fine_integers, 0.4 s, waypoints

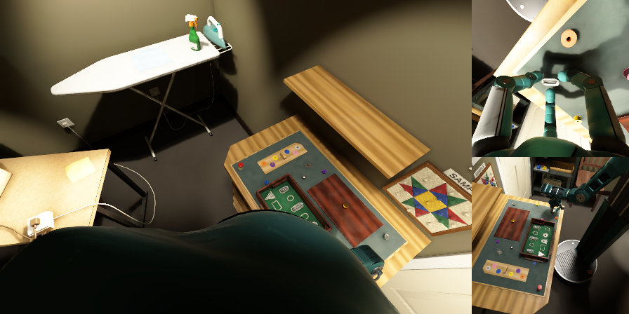R 206 -305 35, -9 -8 -99, 95 -29 -6, 31, tips 0 -24 152, 21 12 153, -21 12 152. Base. Camera 91 29 917, 47 22 -86, 43 -90 0
20644,-30464,3539,25135,18599,-1887,3125,0,-2402,15236,2074,1198,15289,-2062,1190,15237,0,0,0

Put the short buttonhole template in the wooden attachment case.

20729,-30420,3151,25129,18595,-1872,3115,0,-2365,15234,2084,1199,15285,-2071,1192,15232,0,1,-3
